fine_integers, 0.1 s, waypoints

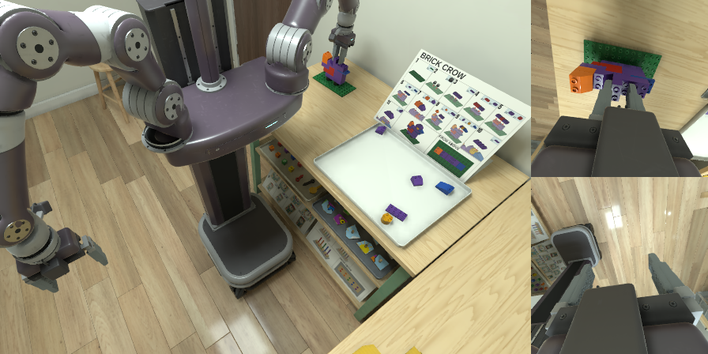R 237 -498 237, 0 0 -100, 0 -100 0, 94. L -176 651 126, 0 0 -100, 100 9 0, 27. Base. Camera 654 -273 866, -51 32 -80, 55 83 -2
23709,-49821,23660,-31413,-2,3,9400,-17566,65147,12569,21195,23155,-35,2676,0,0,0

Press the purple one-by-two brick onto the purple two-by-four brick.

23696,-49779,23678,-31407,-2,16,9400,-17514,65141,13669,21143,23236,-29,4376,31,15,-9
